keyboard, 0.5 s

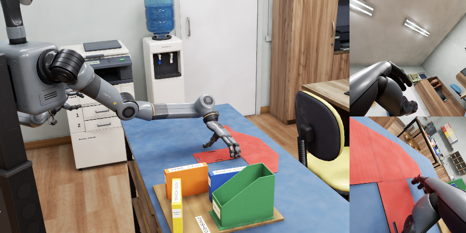R 148 755 1479, -19 95 -24, 73 -3 -68, 96, tips 17 -37 106, 32 130 106, 6 131 108, -20 131 104. L -507 613 1845, 70 35 62, -26 94 -24, 33, tips 17 -22 124, 26 -71 125, 6 -72 124, -15 -72 121. Base. Camera 765, -2 36 93, 100 6 0

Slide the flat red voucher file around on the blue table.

R> f12 w1
